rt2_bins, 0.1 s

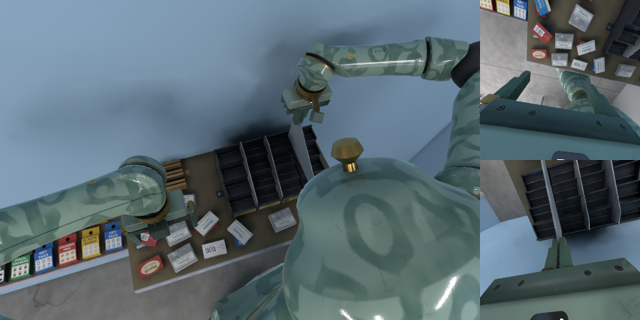R 446 -253 206, 5 -1 -100, 16 99 0, 2. L 308 170 232, -5 0 -100, -15 -99 0, 110. Base. Camera 82 127 869, 42 -24 -87, -45 -89 3

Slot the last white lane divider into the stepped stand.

0 128 128 126 128 128 128 255 128 128 128 128 128 128 0 128 128 128
